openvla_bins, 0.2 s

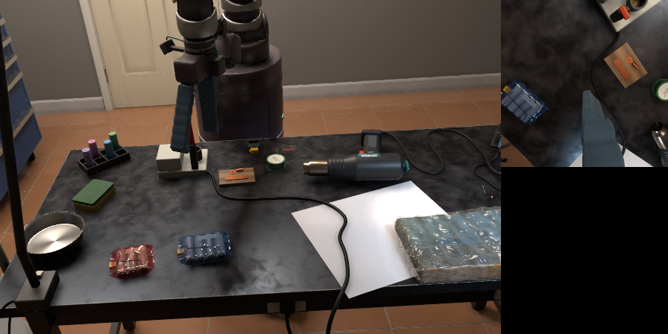R -92 -88 1091, 5 83 56, 40 -53 75, 116. Camera 737, -5 -83 -56

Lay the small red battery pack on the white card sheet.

122 137 122 128 145 145 211
